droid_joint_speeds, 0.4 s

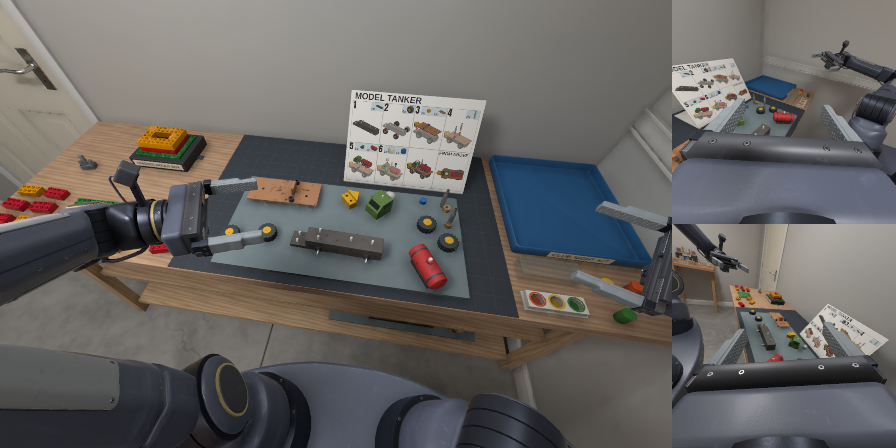R joints -61 -59 -67 106 9 71 81, 328 -337 1154, 46 89 -7, 85 -41 32, 110. L joints 30 -7 -5 127 64 88 53, 329 181 1152, 36 -93 -7, -93 -37 6, 110. Torso joints 495. Base. Camera 47 11 1501, 61 8 -79, 12 -99 0

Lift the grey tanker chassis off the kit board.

[0.00, 0.00, 0.00, 0.00, 0.00, 0.00, 0.00, 0.00, 0.00, 0.00, 0.00, 0.00, 0.00, 0.01, 0.00, 0.00, 0.000, 0.038, 0.046, -0.071]
